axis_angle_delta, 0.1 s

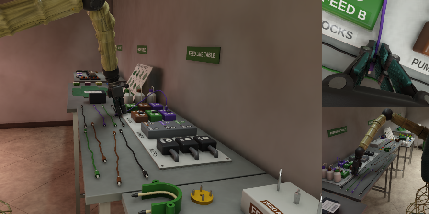R 809 23 27, 25 -4 -97, -14 -99 0, 12. Camera 214 -1279 378, 54 82 -22, 84 -54 4

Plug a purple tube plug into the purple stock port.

position: 0.0 0.0 -0.1; rotation: -0.68 -0.67 -0.29 0.1; gripper: 1.1
